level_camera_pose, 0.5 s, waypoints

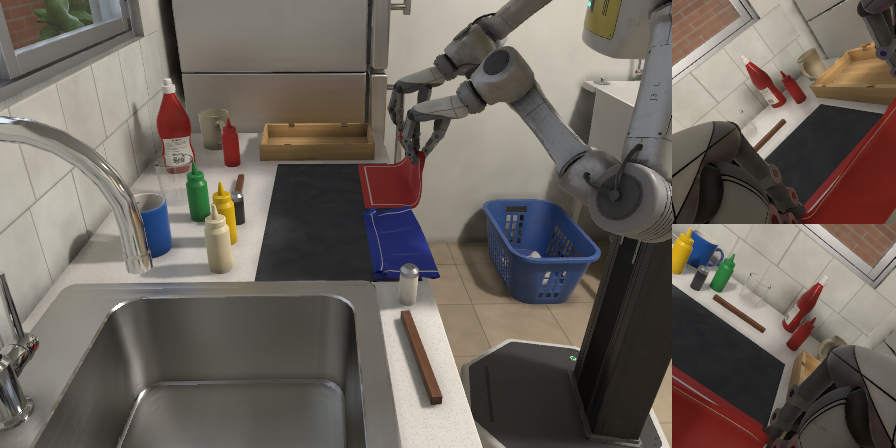R 164 378 1212, -19 98 0, -98 -19 1, 0, tips 18 44 133, 25 55 136, 7 55 135, -11 52 132. L 170 378 1009, -20 98 6, 94 21 -28, 0, tips 17 -42 136, 25 -55 136, 6 -53 136, -11 -51 131. Base. Camera 1400, 0 47 88, 100 0 0
R541595553481598500402481501000t500500500i500500500m500500500r500500500 L542595502480598506594521472000t500500500i500500500m500500500r500500500 B500500500

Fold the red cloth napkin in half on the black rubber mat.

R529599553509600500400509501000t500509497i498495497m500498499 L531599501509600497595491472000t502483495i498509497m500505498r500499500
